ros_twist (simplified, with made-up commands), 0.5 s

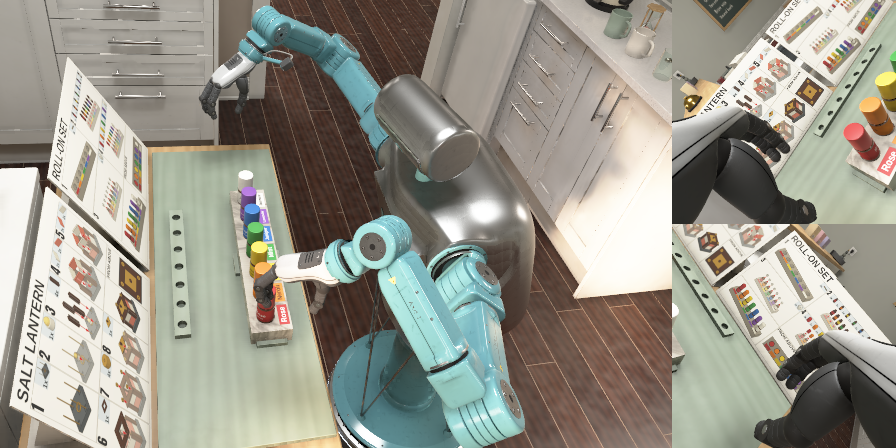R 517 -346 180, 6 3 -100, 94 34 7, 50, tips 15 14 125, 21 79 125, 4 79 126. L 469 265 215, 7 -3 -100, -94 35 -7, 61, tips 15 -9 124, 21 -85 126, 4 -85 126. Base. Camera 641 880 996, -25 -69 -68, -97 22 13

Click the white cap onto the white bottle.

finished: true
